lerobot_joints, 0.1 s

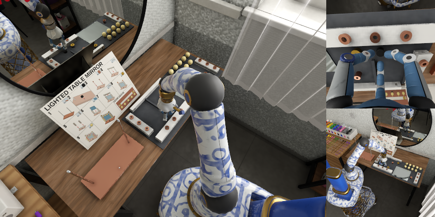R joints 46 33 1 109 0 38 -90, 367 -310 53, 0 2 -100, 71 70 1, 25, tips 0 -24 145, 16 9 144, -16 9 144. Torso joints 469. Base. Camera 198 124 905, 20 -47 -86, -92 -40 0
{"j1.pos": 46.4, "j2.pos": 33.4, "j3.pos": 0.9, "j4.pos": 109.4, "j5.pos": 0.1, "j6.pos": 38.0, "j7.pos": -90.1, "grip.pos": 17, "thumb_x.pos": 0.0, "thumb_y.pos": -23.8, "thumb_z.pos": 145.1, "index_x.pos": 16.1, "index_y.pos": 9.3, "index_z.pos": 144.0, "middle_x.pos": -16.1, "middle_y.pos": 9.1, "middle_z.pos": 144.0, "t1.pos": 469.2, "forward.pos": 0.0, "left.pos": 0.0, "turn_left.pos": 0.0}

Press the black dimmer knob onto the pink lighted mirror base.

{"j1.pos": 46.3, "j2.pos": 36.1, "j3.pos": 1.0, "j4.pos": 109.5, "j5.pos": 0.0, "j6.pos": 35.1, "j7.pos": -90.0, "grip.pos": 28, "thumb_x.pos": 0.0, "thumb_y.pos": -28.2, "thumb_z.pos": 146.8, "index_x.pos": 24.3, "index_y.pos": 14.3, "index_z.pos": 146.7, "middle_x.pos": -24.3, "middle_y.pos": 14.0, "middle_z.pos": 146.7, "t1.pos": 469.3, "forward.pos": 0.0, "left.pos": 0.0, "turn_left.pos": 0.0}
